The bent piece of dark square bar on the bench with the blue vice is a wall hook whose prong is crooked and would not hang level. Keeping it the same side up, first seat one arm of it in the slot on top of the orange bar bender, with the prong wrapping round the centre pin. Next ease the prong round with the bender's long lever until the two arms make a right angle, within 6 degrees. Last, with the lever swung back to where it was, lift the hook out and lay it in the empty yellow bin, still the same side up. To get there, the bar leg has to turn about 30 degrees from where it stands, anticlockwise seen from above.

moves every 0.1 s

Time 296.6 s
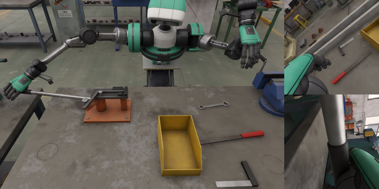C539 R319664445429570490495481402020t516529624i521564625m504565625r488565622l473567609e418604516 L604594426500600500499500600096t515512623i521394624m504394625r487393622l472396602e635614490

Rt499512499
hold
R510498484504505500500t500512499
Rt500513498
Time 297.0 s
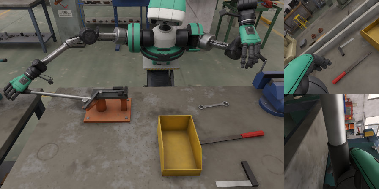C539 R319664445429570490495481402022t515528625i521564625m504565625r488565622l473567609e418604516 L604594426500600500499500600096t515512623i521394624m504394625r487393622l472396602e635614490

hold
hold
hold
Rt501514497
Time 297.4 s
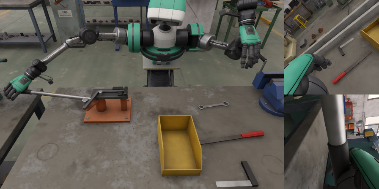C539 R319664445430570490495481402021t514528625i521564625m504565625r488565622l473567609e418604516 L604594426500600500499500600096t515512623i521394624m504394625r487393622l472396602e635614490

hold
hold
R510497483
Rt501512498
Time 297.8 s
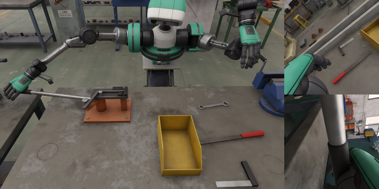C539 R319664445430570490495481402019t515530624i521564625m504565625r488565622l473567609e418604516 L604594426500600500499500600096t515512623i521394624m504394625r487393622l472396602e635614490

hold
hold
hold
Rt501512498
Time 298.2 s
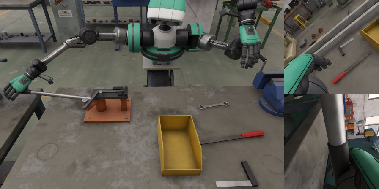C539 R319664445430570490495481402020t515530624i521564625m504565625r488565622l473567609e418604516 L604594426500600500499500600096t515512623i521394624m504394625r487393622l472396602e635614490

hold
hold
Rt502511499
hold
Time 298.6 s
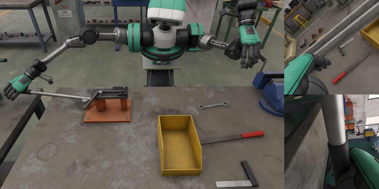C539 R319664445430570490495481402020t515529624i521564625m504565625r488565622l473567609e418604516 L604594426500600500499500600096t515512623i521394624m504394625r487393622l472396602e635614490

hold
hold
Rt502514498
R510497483
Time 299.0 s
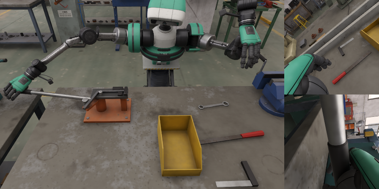C539 R319664445430570490495481402022t515528625i521564625m504565625r488565622l473567609e418604516 L604594426500600500499500600096t515512623i521394624m504394625r487393622l472396602e635614490

Rt502514497
hold
hold
hold
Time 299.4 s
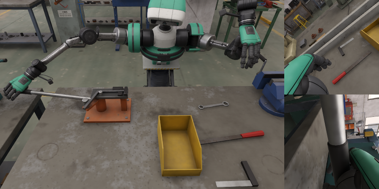C539 R319664445429570490495481402020t516529624i521564625m504565625r488565622l473567609e418604516 L604594426500600500499500600096t515512623i521394624m504394625r487393622l472396602e635614490

hold
R510497483t501512498
Rt500512498
hold
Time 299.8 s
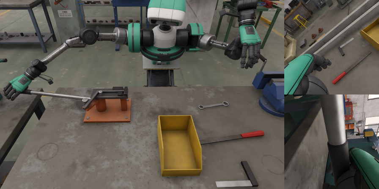C539 R319664445429570490495481402020t516529624i521564625m504565625r488565622l473567609e418604516 L604594426500600500499500600096t515512623i521394624m504394625r487393622l472396602e635614490

hold
hold
hold
hold
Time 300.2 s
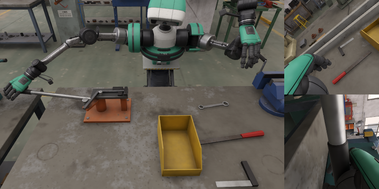C539 R319664444429570490495481402020t516529624i521564625m504565625r488565622l473567609e418604516 L604594427500600500499500600096t515512623i521394624m504394625r487393622l472396602e635614490

hold
hold
Rt499512498
hold
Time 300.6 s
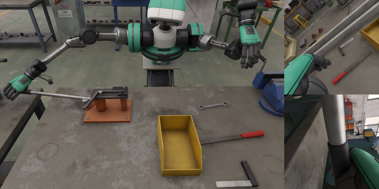C539 R319664444429570490495480402020t516529624i521564625m504565625r488565622l473567609e418604516 L604594426500600500499500600096t515512623i521394624m504394625r487393622l472396602e635614490

hold
hold
R510498483
hold
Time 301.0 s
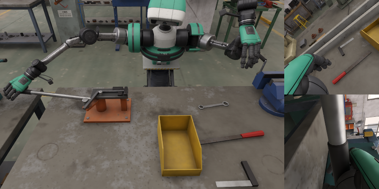C539 R319664444429570490495480402021t515529624i521564625m504565625r488565622l473567609e418604516 L604594427500600500499500600096t515512623i521394624m504394625r487393622l472396602e635614490

hold
Rt499513498
hold
hold
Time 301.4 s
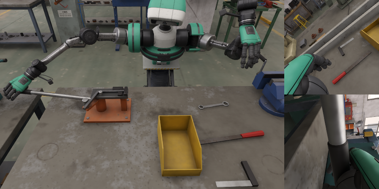C539 R319664444429570490495480402021t515528625i521564625m504565625r488565622l473567609e418604516 L604594427500600499499501600096t515512623i521394624m504394625r487393622l472396602e635614490

R510497483
hold
hold
hold
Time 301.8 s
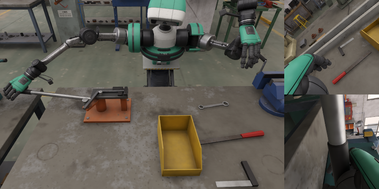C539 R319664444429570490495480402021t515528625i521564625m504565625r488565622l473567609e417604516 L604594427500600500499500600096t515512623i521394624m504394625r487393622l472396602e635614490

Rt499514497
Rt499515497
hold
R510498483505504500500
